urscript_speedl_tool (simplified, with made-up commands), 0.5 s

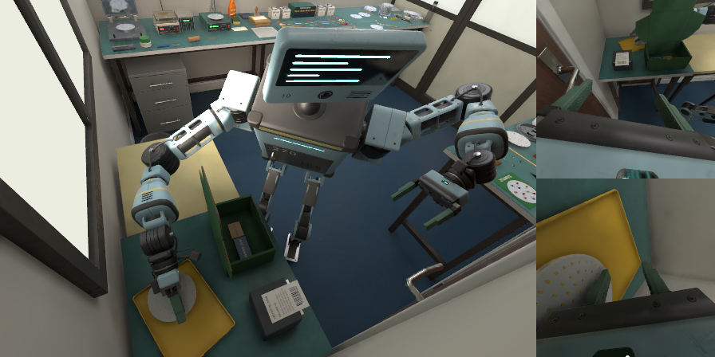R -169 776 172, 37 56 -74, 27 -83 -49, 56. L 436 542 386, -79 48 -38, -28 28 92, 110. Base. Camera 828, 7 75 65, 100 -9 0

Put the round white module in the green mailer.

right: speedl(in_tool([-0.018, -0.041, -0.059, 0.00, 0.00, 0.00]), a=5)
right: rq_move(123)
left: speedl(in_tool([0.000, 0.000, 0.000, 0.00, 0.00, 0.00]), a=5)
left: rq_move(0)
set_base([0.000, 0.000, 0.000])
